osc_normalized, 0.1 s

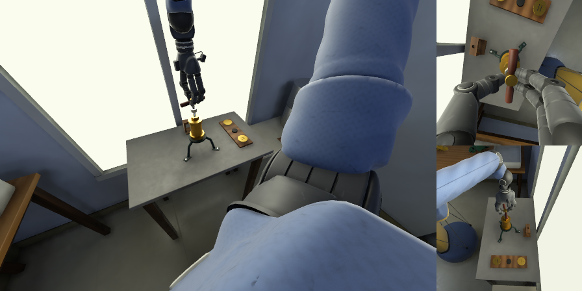R 582 -423 305, 0 0 -100, -99 13 0, 15, tips 0 -18 176, 15 20 178, -15 19 178. Base. Camera 108 -67 607, 47 -52 -71, -74 -67 0

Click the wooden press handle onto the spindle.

[0.004, 0.001, -0.018, 0.000, 0.000, 0.000, 0.99, 0.000, 0.000, 0.000, 0.000, 0.000, 0.000, 0.000, 0.000, 0.000, 0.000, 0.000, 0.000]
